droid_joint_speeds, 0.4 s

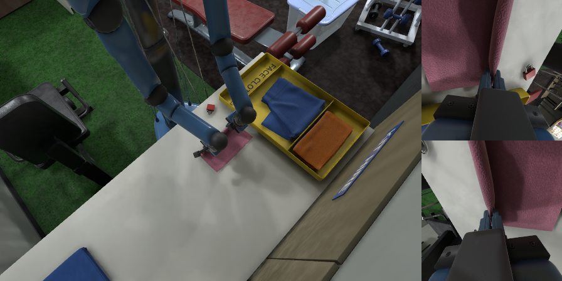R joints -10 9 73 4 -104 -79, 393 -142 36, -38 0 -93, 93 -1 -38, 8. L joints -25 16 63 11 -99 -65, 393 20 36, -38 -3 -92, -92 1 38, 10. Torso joints 812. Base. Camera 783 -437 1206, -31 26 -91, 70 71 -4

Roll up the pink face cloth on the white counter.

[0.03, 0.25, -0.43, 0.03, -0.07, -0.04, 0.94, 0.07, 0.27, -0.49, 0.07, -0.02, -0.09, 0.94, 0.000, 0.000, 0.000, 0.000]
